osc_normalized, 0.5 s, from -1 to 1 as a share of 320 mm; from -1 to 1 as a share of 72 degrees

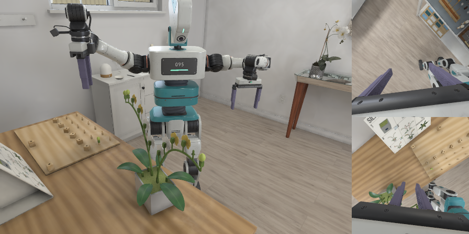R 481 -430 433, -2 -1 -100, -99 10 2, 36. L 281 357 217, 0 0 -100, 0 -100 0, 128. Base. Camera 1399 -217 713, -89 14 -43, 15 99 2

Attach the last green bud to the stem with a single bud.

[0.003, 0.000, -0.001, 0.000, 0.000, 0.000, 0.44, -0.003, 0.002, -0.001, 0.000, 0.000, 0.000, -1.00, -0.206, 0.015, -0.099]
